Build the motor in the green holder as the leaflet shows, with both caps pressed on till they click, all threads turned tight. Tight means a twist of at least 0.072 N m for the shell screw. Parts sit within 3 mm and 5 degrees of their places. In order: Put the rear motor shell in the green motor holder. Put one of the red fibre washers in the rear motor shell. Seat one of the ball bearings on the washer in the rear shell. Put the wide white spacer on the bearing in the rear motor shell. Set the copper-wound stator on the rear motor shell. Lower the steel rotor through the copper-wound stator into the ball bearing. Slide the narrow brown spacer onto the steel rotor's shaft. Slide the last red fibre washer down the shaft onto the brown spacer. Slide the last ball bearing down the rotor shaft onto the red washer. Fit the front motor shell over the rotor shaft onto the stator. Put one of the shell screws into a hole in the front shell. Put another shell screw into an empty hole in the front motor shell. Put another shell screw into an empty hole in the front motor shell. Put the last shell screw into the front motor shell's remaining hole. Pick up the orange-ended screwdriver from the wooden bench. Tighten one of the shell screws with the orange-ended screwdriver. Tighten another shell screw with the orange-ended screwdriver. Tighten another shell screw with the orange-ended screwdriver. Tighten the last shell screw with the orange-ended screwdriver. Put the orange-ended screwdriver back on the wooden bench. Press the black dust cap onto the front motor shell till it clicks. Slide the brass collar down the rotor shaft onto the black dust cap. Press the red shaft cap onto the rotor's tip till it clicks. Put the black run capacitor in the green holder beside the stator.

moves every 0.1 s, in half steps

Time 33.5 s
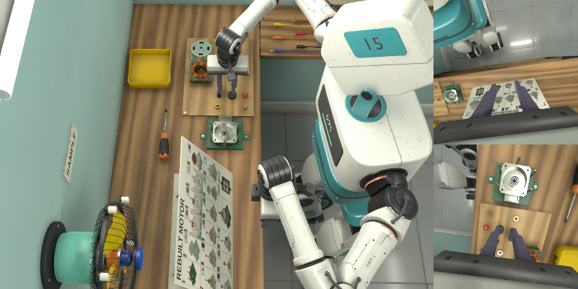C563 R511881497500600500400500502033e563805548 L535826363500600500498500400051e564779296

R507522602501502498500
R506522597
R505522589
R505516568
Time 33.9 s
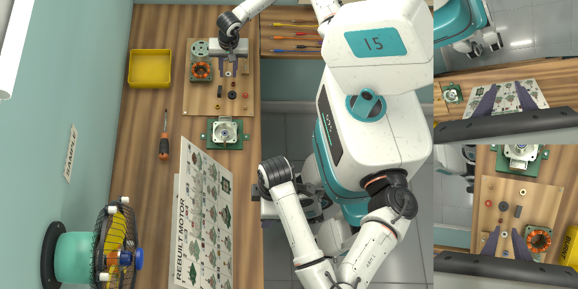C563 R512886517500600500400500503033e575799552 L535826363500600500498500400051e564779296

R503510542
R501506520
R500502506
hold
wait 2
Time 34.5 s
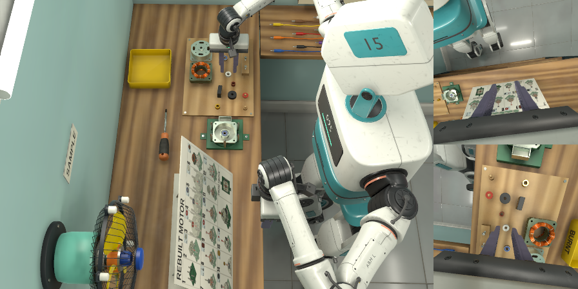C563 R513886521500600500400500503033e577798553 L535827363500600500498500400051e564779296

hold
hold
R500508500
R500518500
R500524500
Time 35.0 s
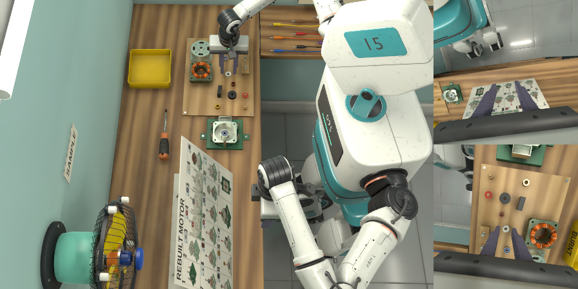C563 R513889521500600500400500503033e576798553 L535827363500600500498500400051e564779296

R499524502
R500520500
R500514500
R500508500
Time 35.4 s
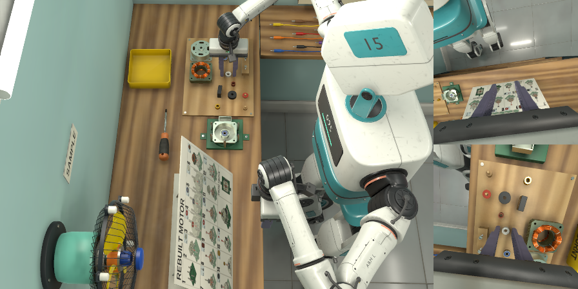C563 R512893521500600500400500503033e575799552 L535827363500600500498500400051e564779296

hold
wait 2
R500500500500500500477
hold
hold
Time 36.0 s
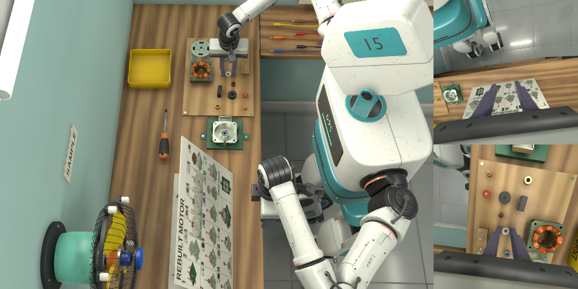C563 R512893521500600500400500503021e575799552 L535827363500600500498500400051e564779296

hold
hold
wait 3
R500488500
R498476499
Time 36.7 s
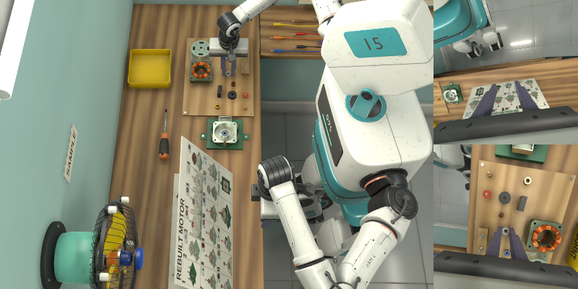C563 R512892521500600500400500503020e575799552 L535827363500600500498500400051e564779296

R499460489
R499452473
R497458442
R495470414
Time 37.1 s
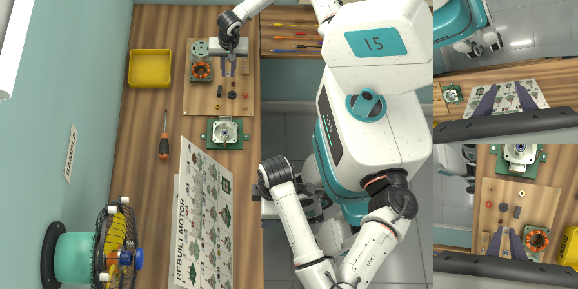C563 R512882512500600500400500503020e575799552 L535826363500600500498500400051e564779296

R494478400
R492480393e432526478
R492482390
R492484390
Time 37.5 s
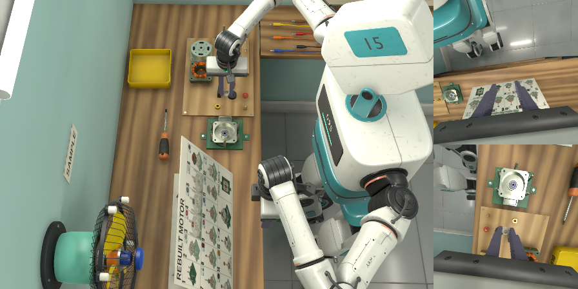C563 R510878488500600501400500503020e560805547 L535826363500600500498500400051e564779296

R495490390
R495494390
R495500395
R495510408e435520441
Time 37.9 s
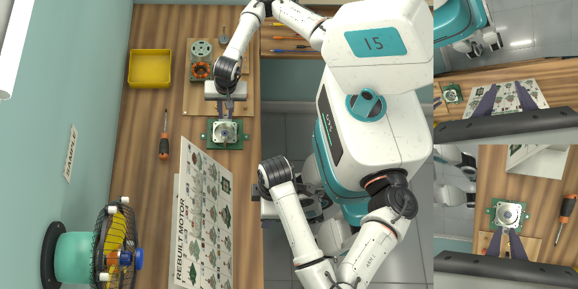C563 R510877465501600501400501503020e542813535 L535827362500600500498500400051e564779296

R495526435
R497538463
R502538486
R500526497
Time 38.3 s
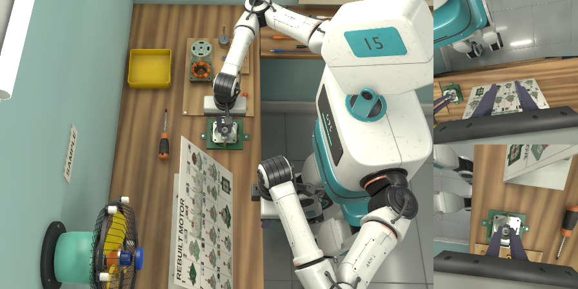C563 R509884458501600500400501503020e536817528 L535827363500600500498500400051e564779296

R500514500
hold
hold
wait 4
R500504500
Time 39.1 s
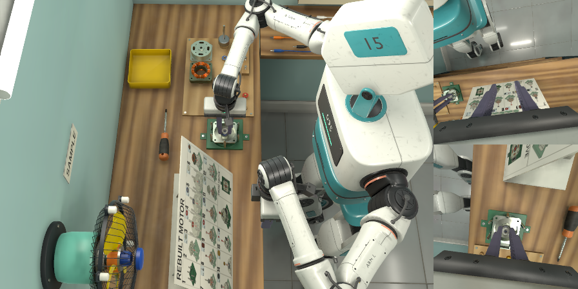C563 R509886458500600500400500503020e536817528 L535827363500600500498500400051e564779296

R500510500
R500512500
R500508500
R500504500
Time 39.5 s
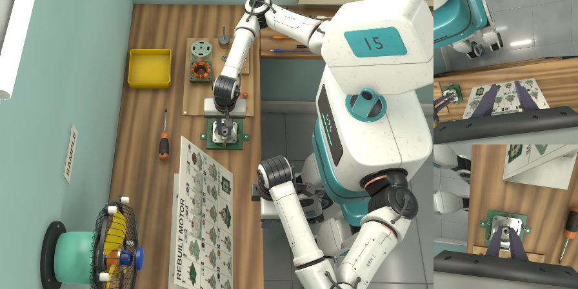C563 R509888458500600500400500503020e536818528 L535827363500600500498500400051e564779296

hold
hold
R500500500500500500510
R500500500500500500507
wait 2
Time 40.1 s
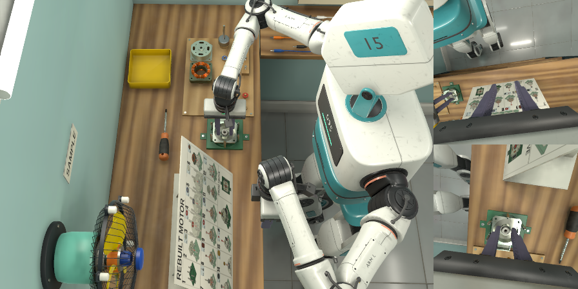C563 R509888458500600500400500503030e536818528 L535827363500600500498500400051e564779296

hold
hold
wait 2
R500498500
R500494500
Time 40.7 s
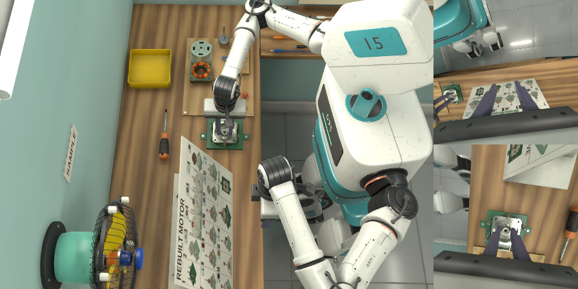C563 R509887458500600500400500502027e536818528 L535827363500600500498500400051e564779296

R499492502
R500492503
hold
hold
R500500500500500500473
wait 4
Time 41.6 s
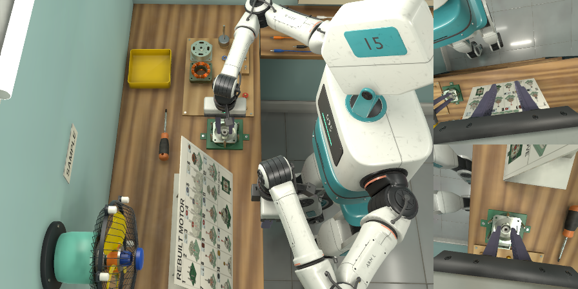C563 R509886458500600500400500502027e536817528 L535827363500600500498500400051e564779296

hold
hold
hold
hold
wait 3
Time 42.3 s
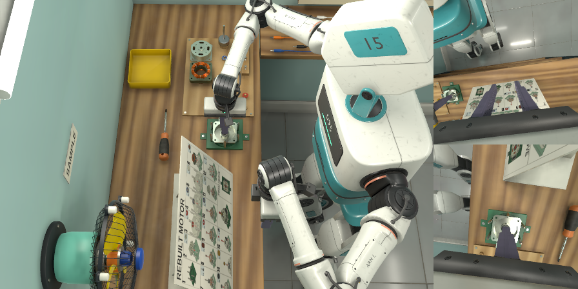C563 R509886458500600500400500502000e536817528 L535827363500600500498500400051e564779296

R500504500
R500508500
R501512498
R500516500
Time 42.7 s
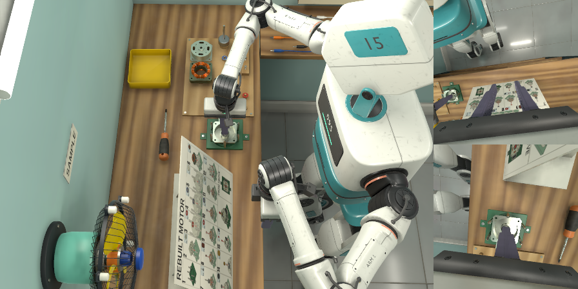C563 R509887458500600500400500503000e537818528 L535826363500600500498500400051e564779296

R500524500
R500532500
R500536500
R500532500
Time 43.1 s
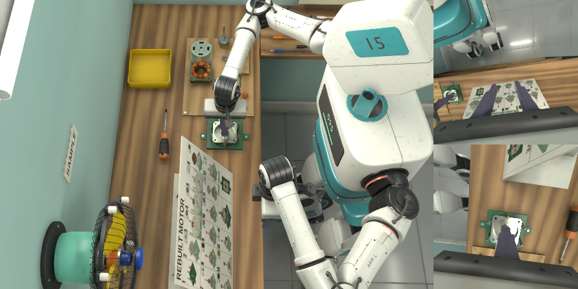C563 R509888458500600500400500502000e537818528 L535826362500600500498500400051e564779296

R500530500
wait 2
R500520500
R500508500
R500482500
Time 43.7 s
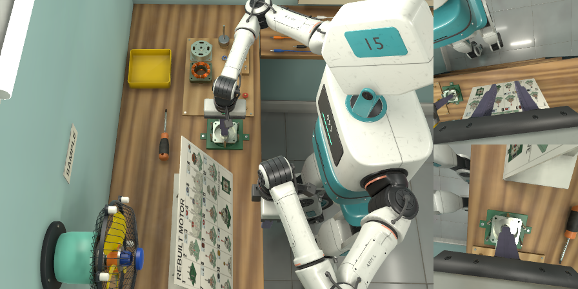C563 R509888458501600500400501502000e536818528 L535827362500600500498500400051e564779296

R499456504
R493448520
R485458542499500502540
R478478568500500500540
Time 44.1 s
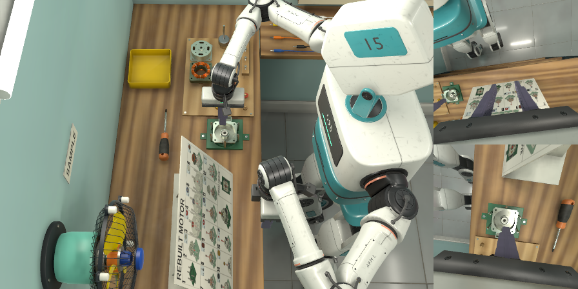C563 R507878465500600500400500502000e539814531 L535826362500600500498500400051e564779296

R471492586500498500540
R467498596500498500540
R468500599500500500540
R466500598500500500540
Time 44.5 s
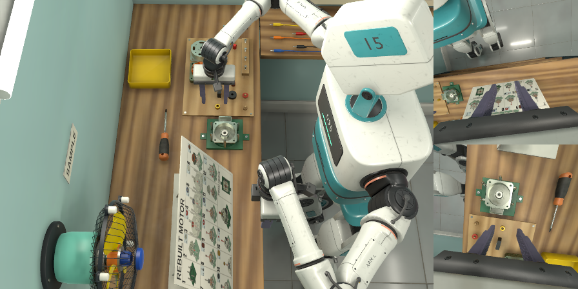C563 R500878486500600499400500502073e549810541 L535826363500600500498500400051e564779296

R468500599501500498532
R468500599
R466500598
R466500595
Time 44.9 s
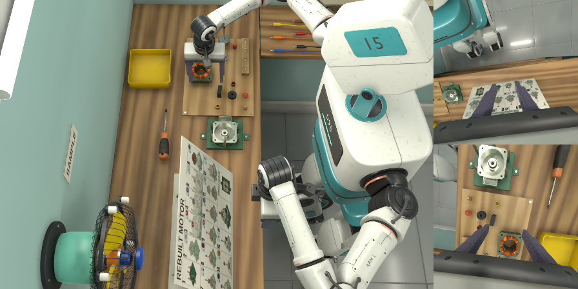C563 R492878507501600499400501502094e556807545 L535826363500600500498500400051e564779296

R471500589
R478500565
R486500541
R493500518
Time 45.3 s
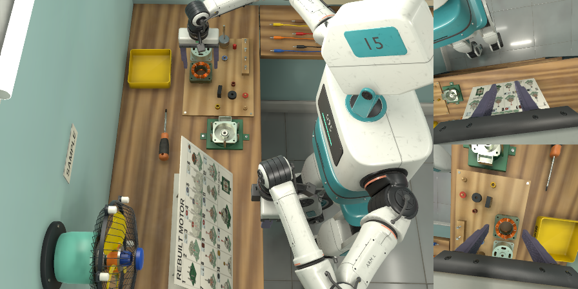C563 R488878520501600500400501502094e558806546 L535827363500600500498500400051e564779296

R498500506
hold
hold
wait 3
R500512500
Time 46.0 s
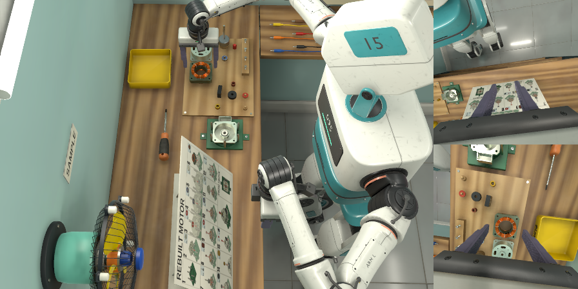C563 R488878520501600500400501502094e558806546 L535827363500600500498500400051e564779296

R500526500
R500542500
R500550500
R500544500
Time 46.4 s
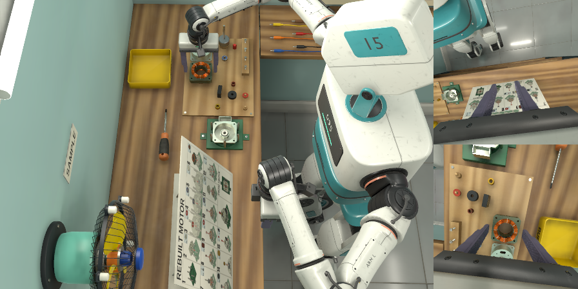C563 R488886520501600500400501502094e557808545 L535827363500600500498500400051e564779296

R500532500
R500516500
hold
hold
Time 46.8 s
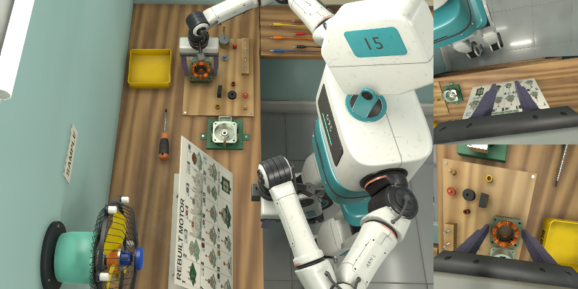C563 R488890520501600500400501502094e557809545 L535827363500600500498500400051e564779296

R500500500499500502474
hold
hold
hold
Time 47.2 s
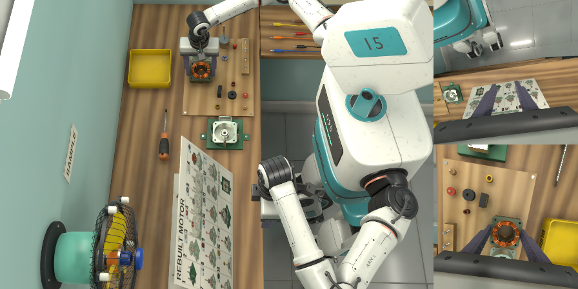C563 R488890520500600499400500502080e557809545 L535827363500600500498500400051e564779296

hold
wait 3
R500490500
R500476500
R498454499
